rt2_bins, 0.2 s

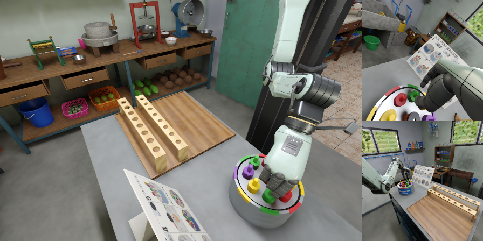R 496 471 190, -1 -1 -100, 88 48 -1, 16, tips 20 30 148, 21 78 150, 8 53 82, -13 50 73. Camera 840 594 648, -32 -69 -65, -90 43 0

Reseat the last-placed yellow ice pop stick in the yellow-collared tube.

0 122 123 157 128 128 128 186 128 123 128 127 133 128 128 127 132 128 127 130
